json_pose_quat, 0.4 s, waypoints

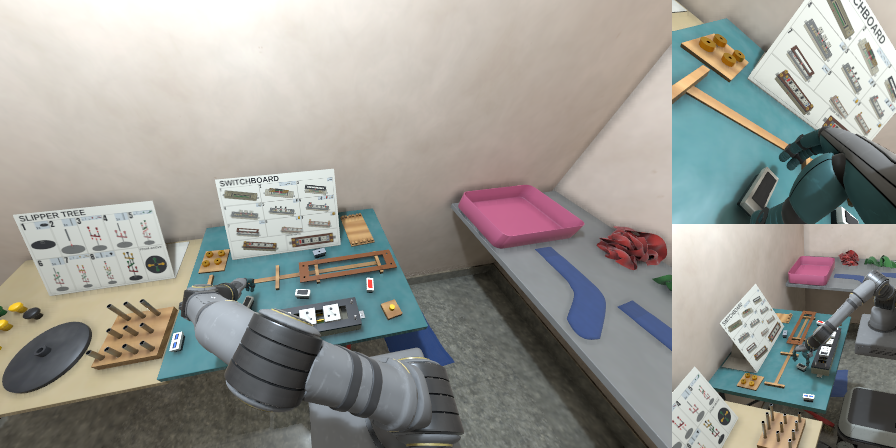R 400 366 52, 0 0 -100, 93 -36 0, 57, tips 12 5 104, 18 74 105, 3 74 105. Base. Head -10 44. Camera 20 146 694, 71 -13 -69, -17 -98 0
{"arm": {"position": [0.400, 0.366, 0.052], "rotation": [0.001, -0.824, -0.567, 0.002], "gripper": 0.057, "thumb": [0.012, 0.005, 0.104], "index": [0.018, 0.074, 0.105], "middle": [0.003, 0.074, 0.105]}, "base": [0.000, 0.000, 0.000], "head": [-0.173, 0.766]}

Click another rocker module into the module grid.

{"arm": {"position": [0.401, 0.365, 0.030], "gripper": 0.052, "thumb": [0.012, 0.008, 0.104], "index": [0.018, 0.071, 0.105], "middle": [0.003, 0.071, 0.106]}}
